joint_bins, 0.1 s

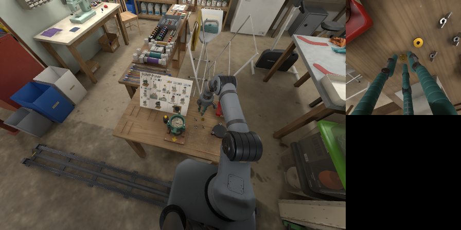R joints 4 -19 80 63 -11 42 -96, 655 98 21, -1 0 -100, -99 -17 1, 36. Torso joints 914. Base. Head 15 57. Camera 7 186 914, 52 14 -84, 25 -97 0

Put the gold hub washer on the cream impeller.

127 129 131 124 127 130 127 35 128 128 128 128 128 128
